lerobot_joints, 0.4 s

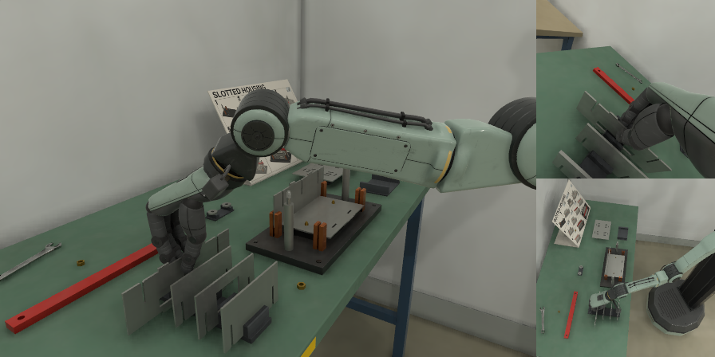R joints -1 34 67 -14 -63 22, 814 -13 73, 5 -1 -100, 95 -32 6, 1, tips 20 46 149, 27 66 151, 6 65 150, -16 67 145. Torso joints 692. Base. Camera 623 490 390, 10 -94 -33, -100 -10 -2
{"j1.pos": -1.0, "j2.pos": 33.7, "j3.pos": 67.0, "j4.pos": -13.8, "j5.pos": -62.8, "j6.pos": 21.6, "grip.pos": 1, "thumb_x.pos": 19.6, "thumb_y.pos": 45.6, "thumb_z.pos": 149.5, "index_x.pos": 27.1, "index_y.pos": 66.3, "index_z.pos": 150.9, "middle_x.pos": 5.6, "middle_y.pos": 65.0, "middle_z.pos": 150.3, "ring_x.pos": -16.4, "ring_y.pos": 67.5, "ring_z.pos": 145.2, "t1.pos": 691.6, "forward.pos": 0.0, "left.pos": 0.0, "turn_left.pos": 0.0}

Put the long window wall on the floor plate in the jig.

{"j1.pos": -0.9, "j2.pos": 33.5, "j3.pos": 69.3, "j4.pos": -13.5, "j5.pos": -64.8, "j6.pos": 20.9, "grip.pos": 0, "thumb_x.pos": 22.2, "thumb_y.pos": 70.5, "thumb_z.pos": 139.1, "index_x.pos": 26.3, "index_y.pos": 51.9, "index_z.pos": 144.7, "middle_x.pos": 5.6, "middle_y.pos": 59.3, "middle_z.pos": 146.8, "ring_x.pos": -16.4, "ring_y.pos": 61.5, "ring_z.pos": 145.2, "t1.pos": 691.7, "forward.pos": 0.0, "left.pos": 0.0, "turn_left.pos": 0.0}
